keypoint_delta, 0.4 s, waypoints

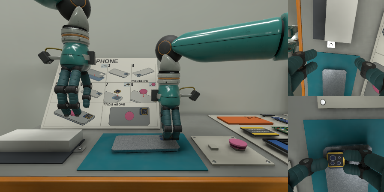R 66 165 354, 0 100 0, 4 0 -100, 22, tips 0 -20 129, 12 19 130, -12 18 130. L -162 71 326, -1 100 -1, -4 1 100, 63, tips 0 40 145, 12 -40 147, -12 -40 146. Base. Head 0 8. Camera 183, 0 14 99, 100 0 0

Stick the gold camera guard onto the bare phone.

R499503499500500485499500514t500502499i500499500m500498499 L500500500500501496500501505t500500500i500500500m500500500 B499500500
